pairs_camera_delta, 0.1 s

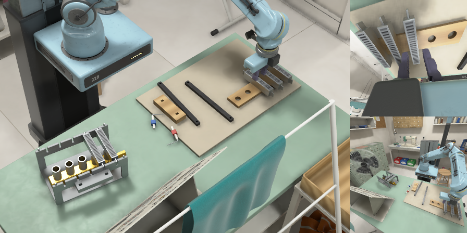R 277 -142 1851, -3 66 75, -75 48 -45, 27. Camera 1369, 3 -66 -75

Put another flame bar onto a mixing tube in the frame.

position x=-1 y=+15 z=+17
